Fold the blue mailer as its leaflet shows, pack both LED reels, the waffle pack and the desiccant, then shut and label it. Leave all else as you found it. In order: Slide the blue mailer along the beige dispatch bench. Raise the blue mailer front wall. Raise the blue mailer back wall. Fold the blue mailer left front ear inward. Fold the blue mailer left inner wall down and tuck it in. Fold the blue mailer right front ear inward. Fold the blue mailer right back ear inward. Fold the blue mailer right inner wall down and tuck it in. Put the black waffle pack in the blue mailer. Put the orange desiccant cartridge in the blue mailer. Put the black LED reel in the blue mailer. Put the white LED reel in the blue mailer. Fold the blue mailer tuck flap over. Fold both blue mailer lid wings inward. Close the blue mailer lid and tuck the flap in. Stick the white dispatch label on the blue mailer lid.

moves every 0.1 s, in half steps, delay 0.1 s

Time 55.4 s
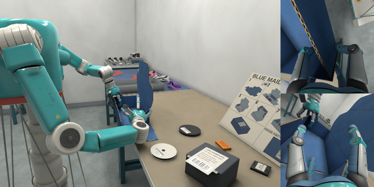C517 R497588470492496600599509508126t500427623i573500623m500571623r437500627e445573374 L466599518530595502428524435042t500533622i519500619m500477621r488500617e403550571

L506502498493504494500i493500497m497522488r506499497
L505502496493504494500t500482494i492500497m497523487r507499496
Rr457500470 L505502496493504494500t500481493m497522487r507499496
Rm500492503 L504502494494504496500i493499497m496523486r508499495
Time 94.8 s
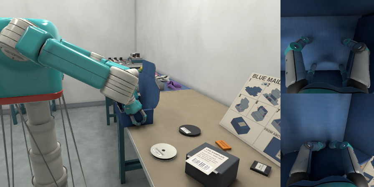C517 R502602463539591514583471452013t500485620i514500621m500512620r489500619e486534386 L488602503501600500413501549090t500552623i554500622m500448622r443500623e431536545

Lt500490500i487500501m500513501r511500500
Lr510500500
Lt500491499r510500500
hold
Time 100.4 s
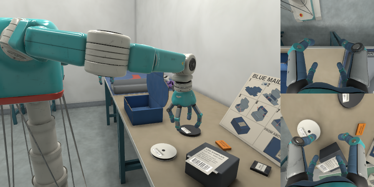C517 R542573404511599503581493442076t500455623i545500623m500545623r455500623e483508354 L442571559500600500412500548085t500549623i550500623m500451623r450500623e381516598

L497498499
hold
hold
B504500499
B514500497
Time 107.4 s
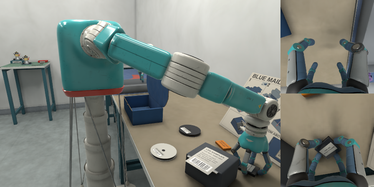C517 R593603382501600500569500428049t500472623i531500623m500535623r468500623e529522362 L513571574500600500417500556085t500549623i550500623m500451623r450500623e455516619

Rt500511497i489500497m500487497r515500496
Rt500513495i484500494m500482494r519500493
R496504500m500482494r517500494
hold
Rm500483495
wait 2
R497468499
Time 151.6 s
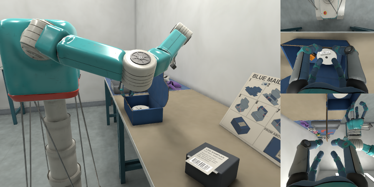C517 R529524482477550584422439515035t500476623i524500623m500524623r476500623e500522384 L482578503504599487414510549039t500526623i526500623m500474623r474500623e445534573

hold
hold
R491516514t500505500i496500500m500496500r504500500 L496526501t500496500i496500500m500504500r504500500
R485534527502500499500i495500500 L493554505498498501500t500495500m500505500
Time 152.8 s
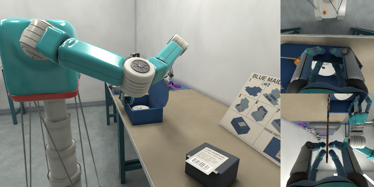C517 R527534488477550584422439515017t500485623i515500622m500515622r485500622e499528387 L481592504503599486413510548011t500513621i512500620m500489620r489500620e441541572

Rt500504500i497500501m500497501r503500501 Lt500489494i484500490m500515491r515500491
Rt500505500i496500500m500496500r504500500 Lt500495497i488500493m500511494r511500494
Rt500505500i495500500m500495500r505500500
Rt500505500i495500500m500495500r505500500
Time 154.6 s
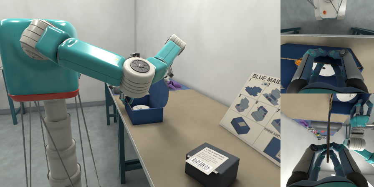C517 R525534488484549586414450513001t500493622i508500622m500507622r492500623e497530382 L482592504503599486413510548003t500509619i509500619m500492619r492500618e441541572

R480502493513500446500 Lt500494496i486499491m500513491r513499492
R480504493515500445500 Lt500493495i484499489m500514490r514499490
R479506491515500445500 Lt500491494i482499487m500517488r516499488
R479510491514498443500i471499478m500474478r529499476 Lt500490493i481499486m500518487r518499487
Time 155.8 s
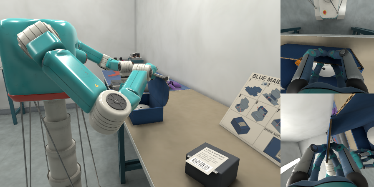C517 R515542485524511597419557514000t500493622i508500623m500507622r492500623e478550366 L482592504504599486413510549003t500509619i509500619m500492618r492500618e441541572

R495522498516500442500i471499478r529499475 Lt500490494i480499485r518499487
R499524498516500442500i471499478r529499475 Li480499485r518499487
R502526499516500442500i472499478r529499475 Li480499485r518499487
R504526499515500445500i472498478r529499475 Li480499485r518499487
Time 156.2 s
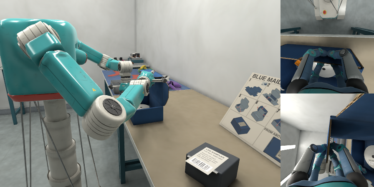C517 R514548485524489597448582522000t500493622i508500623m500507622r492500623e477551365 L482592504504599486413510549003t500509619i509500619m500492618r492500618e441541572

R506524500515500445500i472498478r529498475e512500521 Li480499485r518499487
R511524502515500445500i472498478r530498475 Li480499485r518499487
R514524503516500442500i472498478r530498475 Li480499485m500519486r518498487
R514522503515500445500t500520486i472498478r530498475 Li480498485r518498487
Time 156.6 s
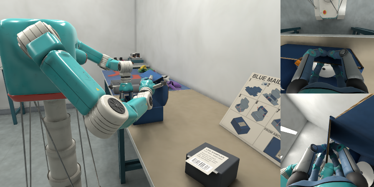C517 R515553485516471594483593532000t500493622i508500623m500507622r492500623e479553371 L482592504504599486413510549003t500509619i509500619m500492618r492500618e441541572

R511518502513500456500i472498478r530498474 Li480498485r518498487
R506510500508500471500i472498478r530498474 Li480498485r518498487
R501500497500500496500i472498478r530498474 Li479498485r518498487
R497490497495500519500i472498478r530498474 Li479498485r518498487
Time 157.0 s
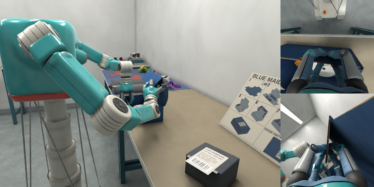C517 R516556485507461592508592539000t500493623i508500623m500507622r492500623e479554376 L482592504504599486413510549003t500509619i509500619m500492619r492500618e441541572

R494482496489500537500i472498478r530498474 Li479498485r518498487
R492478495487500548500i472498478r530498474 Li479498485r518498487
R492476495486500553500i472498478r530498474e496484463 Li479498485r518498487
R492474495486500553500i472498478r530498474e498484467 Li479498485r518498487
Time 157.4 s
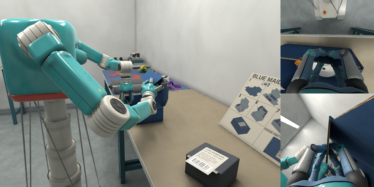C517 R515554485516472595481593531000t500493623i508500623m500507622r492500623e478552369 L482592504504599486413510549003t500509619i509500619m500492619r492500618e441541572

R492472497486500553500i472498478r530498474e496488474 Lt500489492i480500486m500518487
R494472496485500555500t500515490i478498485m500479486r524498482
R497472497485500555500t500505497i492499496m500492496r509499495
R497472499486500553500t500499500i501500500m500501500r499500500 Lt500492495i485500490m500514491r514500491
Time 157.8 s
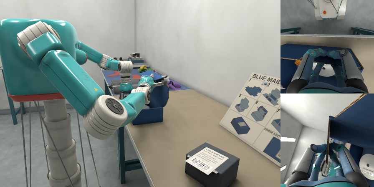C517 R514549485524490597446582521001t500493623i508500623m500507622r492500623e477551365 L482592504504599486413510549003t500508619i509500619m500492619r492500618e441541572

R499472498486500553500t500498500i502500500m500502500r498500500 Lt500497498i494500497m500505497r505500497
R499474498485500551500t500497500i503500500m500503500r497500500e505498507 Lt500501500i501500500m500499500r499500500
R500478500488500541500t500496499i504500499m500503499r496500499e507496508 Lt500502500i502500500m500498500r498500500
R500484500492500529500m500503499e509494507 Lt500501500i501500500m500499500r499500500
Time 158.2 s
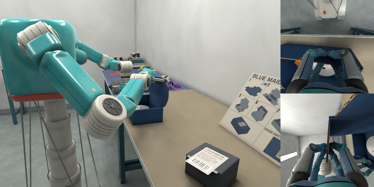C517 R514544485524510597419558514007t500490623i511500623m500510623r489500624e478550366 L481592504503599486413510548005t500510619i510500619m500491619r491500619e441541572

R499490498495500515500t500489500i511500500m500511500r489500500e508496503 Lt500501500i501500500m500499500r499500500
Re503498501 Lt500503500i503500500m500497500r497500500
Ri508500501r493500501 Lt500504500i504500500m500496500r496500500
Rr497500500 Lt500503500
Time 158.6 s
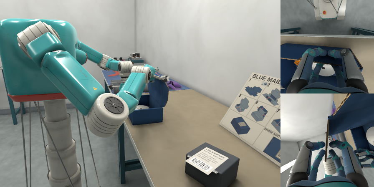C517 R514543485523515596414550513026t500480623i520500623m500519623r480500623e479550366 L481592504503599486413510548010t500512619i512500619m500489619r489500619e441541572

Lt500503501i504500501m500496501r496500501
R494496496501500502500t500497500i503500500m500504500r497500500 L497492499t500507503i507500503m500492503r492500503
R473482470498500507500m500503500 L497464499t500508503i508500503m500491503r491500503
R451468446497500510500 L500432500501500497500t500507502i507500502m500492503r492500503
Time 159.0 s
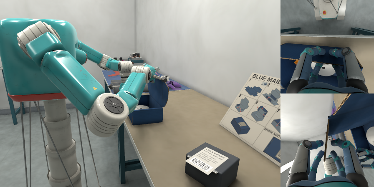C517 R513543484523515596414549513032t500477623i523500623m500523623r478500623e477550364 L481591504503599486413510548021t500518621i518500621m500483620r483500620e441540573

R460474458 L499416498t500505501i505500501m500494502
R483490485 L497420499t500503501i503500501r497500501
R498498501 L500450500r498500501
hold
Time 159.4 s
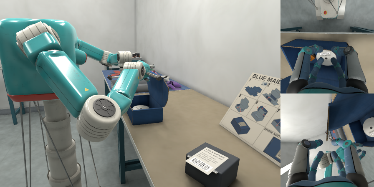C517 R507539477522517596412546512035t500476623i524500623m500524623r476500623e475549359 L481575504505599487413511549034t500524623i524500623m500476623r477500622e445534574

L497496499
hold
R500498496499500503500 L500496504
R508498471495500510500e499480475 L503480525499510492500
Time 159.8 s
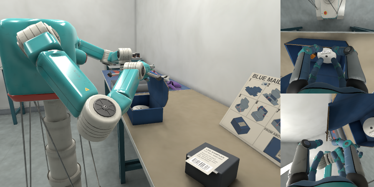C517 R507539477522517596412546512035t500476623i524500623m500524623r476500623e475548358 L481574504504599487413510549035t500524623i524500623m500476623r476500623e444533574

R516496442493502520500e497452448 L506458549496522484500
R523496416490502530500e494420425 L509436572493532477500
R531500402487504537500e489408423 L511424588491538471500
R541508411483504543500e492426447 L512422596492542469500
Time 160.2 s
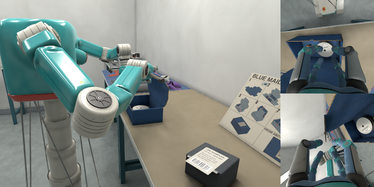C517 R511540463520527594405530511035t500475623i524500623m500524623r476500623e473534345 L483565516515597482425523562035t500524623i524500623m500476623r476500623e436526588

R547516432481504550500 L513420600492542469500
R550526463482504552500 L514420597492544469500
R551534489480504553500 L516424595492544469500
R552538506480504553500 L522440584490546468500
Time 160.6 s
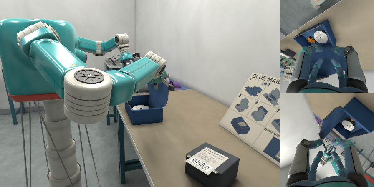C517 R522545451509545589401496512035t500475623i524500623m500524623r476500623e478528345 L487548536529591469456541580035t500524623i524500623m500476623r476500623e418516602

R553540514480504553500 L529460570490548468500
R549540515480504553500 L536490548490550468500
R544536513479506551500 L543514528490552468500
R530524505484504541500 L550536513488552468500
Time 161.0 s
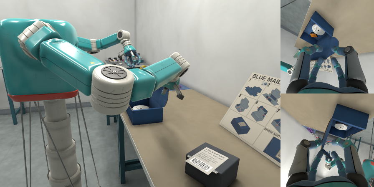C517 R533554453491558581410460518035t500475623i524500623m500524623r476500623e489528360 L494541549535579450497554584035t500524623i524500623m500476623r476500623e412520604

R513510501487502528500 L553546503488552470500
R504502499492502514500 L551550497490552469500
L550548496491550471500
L540538497492542475500
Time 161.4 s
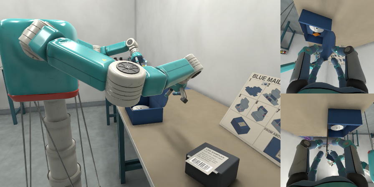C517 R535557454481562576419446524035t500475623i524500623m500524623r476500623e492527364 L505551550528567431540557572035t500524623i524500623m500476623r476500623e421531596

R497498499500500500500 L529526497495530483500
L514512499498516490500
hold
hold
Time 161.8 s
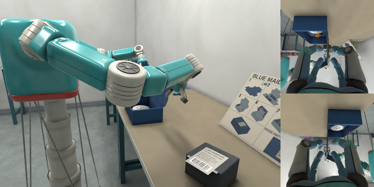C517 R535557453481562576419446524035t500475623i524500623m500524623r476500623e492527364 L510557549521562424559554560035t500524623i524500623m500476623r476500623e427533591

hold
R493510516501500497500t500504500i496500500m500496500r505500500e501502504 L501510485500498496500t500496500i496500500m500504500r504500500
R487522533502500495500i495500500r506500500 L502524467500498494500t500495500i495500500
R484528541t500504500m500495500 L504532460m500505500r505500500
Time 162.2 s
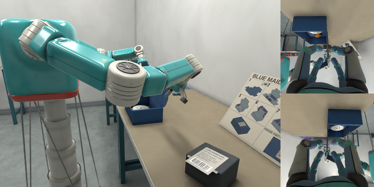C517 R535559456482562577419447524032t500477623i523500623m500523623r477500624e492528365 L511558547523562425559552561032t500523623i523500623m500477623r477500623e426535590

R487528537t500501500i499500500m500499500r502500499 L507526463t500499500i498500500m500501500r501500500
R493516522t500505498i493500497m500493497r508500496 L506516476t500495498i492500497m500508497r508500497
R497504508t500502500i498500500m500498500r501500500 L500504489t500498500i498500500m500502500r502500500
Rt500505498i492500497m500492497r508500497 L497498499t500494498i492500497m500508497r508500497
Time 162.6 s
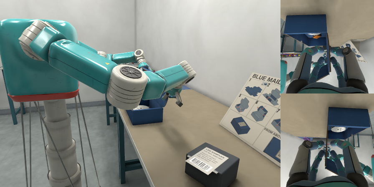C517 R533563462483561577418448523023t500481622i518500622m500518622r484500622e492531368 L512564541524561425560552561022t500518622i517500622m500482622r482500622e428538588

Rt500500501i500500501m500500501r499500501 Lt500492496i488500494m500512494r512500494
Rt500503501i498500501m500498501r502500501 Lt500487494i481500490m500519490r519500490
Ri499500502m500499502r501500502 Lt500489494i483500490m500517490r517500490
Rt500503501i497500501m500497501 Lt500494497i490500494m500510495r512500494
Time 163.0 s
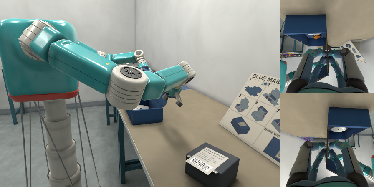C517 R533564462483561577418448523018t500484623i516500623m500516623r485500622e492531368 L512564541524561425559552561004t500510619i508500618m500492618r490500619e428538588

Rt500505500i496500500m500496500r504500500 Li489500494
Rt500505500i495500500m500495500r505500500 Lr512500493
Rt500505500i495500500m500495500r505500500 Lt500494497i488500493m500511494r513500493
Rt500505500i495500500m500495500r505500500 Lm500511493r513500492
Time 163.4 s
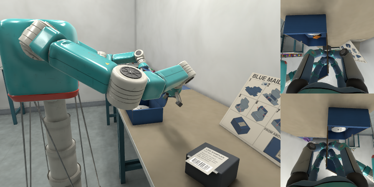C517 R533563462483561577418448523009t500489623i512500623m500512623r489500623e492531368 L512563541524561425559552561004t500509619i508500619m500492618r490500619e428538588

Rt500505500m500495500r501500500 Li488500492r514500492
Rt500503498i495500497m500495497r506500497 Li487500492m500512492r514500491
Rt500509494i486500491m500486491r515500491 Lt500493496
Rt500514490i478500485m500479485r523500485 Li486500491m500513492r515500490
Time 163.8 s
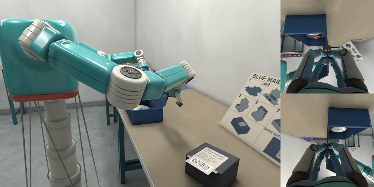C517 R533564462483561577418448523003t500491623i509500623m500509623r491500623e492531368 L512563541524561424559552561003t500509619i508500619m500492618r491500619e428538588

Rt500516489i476500483m500477483r524500482
Ri477500485m500478485r523500484
Ri478500485
Rt500514491
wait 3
R499494498 Li486499491r515499490
Li486499491r515499490
Li486499491r515499490
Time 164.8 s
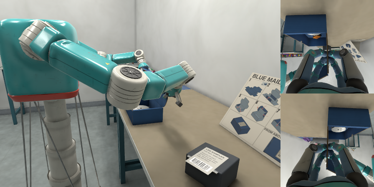C517 R533563462483561577418448523001t500493622i508500622m500508622r492500623e492531368 L512563541524561424560552561003t500509619i508500619m500492619r491500619e428538588

Li486499491r515499490
Li486499491r515499490
Li486499491r515499490
R495496498502508499500 L495498498502494499500i486499491r515499490
R489496498502520499500 L490498495501480497500i486499491r515499490
R480498497500532500500 L481498490499466498500i486499491r515499490e448510527
